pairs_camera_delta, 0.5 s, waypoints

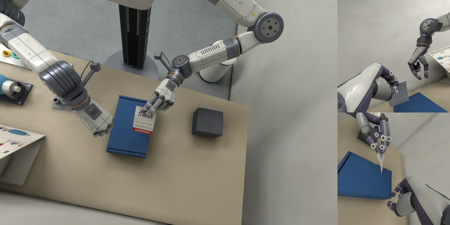R -231 48 639, -27 44 86, 83 56 -3, 5, tips 15 32 124, 16 61 125, 6 44 74, -10 40 66, -22 39 60. L -80 -9 660, -65 73 23, -4 -33 94, 0, tips 16 -42 123, 23 -53 125, 6 -53 125, -10 -43 56, -22 -42 51. Camera 1612, 18 -31 -93

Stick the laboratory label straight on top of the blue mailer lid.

R: position x=+1 y=+0 z=+0 grip=+1 thumb thumb_x=+0 thumb_y=+0 thumb_z=+0 index index_x=+0 index_y=+0 index_z=+0 middle middle_x=+0 middle_y=+0 middle_z=+0 ring ring_x=+0 ring_y=+0 ring_z=+0 little little_x=+0 little_y=+0 little_z=+0 | L: position x=-47 y=+10 z=+2 rotation rx=+0.3 ry=-0.6 rz=-1.8 thumb thumb_x=+1 thumb_y=-7 thumb_z=-2 index index_x=-1 index_y=+5 index_z=-2 middle middle_x=+0 middle_y=+3 middle_z=-2 ring ring_x=+0 ring_y=+1 ring_z=+0 little little_x=+1 little_y=+0 little_z=+1
